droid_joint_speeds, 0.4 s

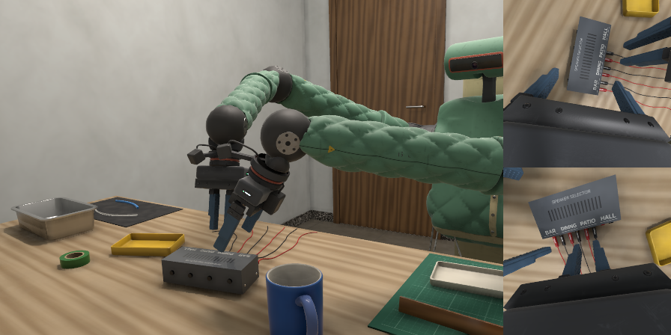R joints -56 146 48 79 118 -61 14, 969 -282 90, 25 8 -97, 31 -95 0, 22. L joints 92 5 -77 53 96 -73 -25, 1014 -192 101, 16 -49 -86, -95 -31 0, 100. Torso joints 391. Camera 1499 317 336, -72 -68 -16, -68 73 -5

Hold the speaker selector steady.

[-0.01, 0.00, 0.00, 0.00, 0.00, 0.01, 0.00, 0.91, -0.02, -0.01, 0.00, -0.01, -0.02, 0.02, 0.01, 0.12, 0.000]
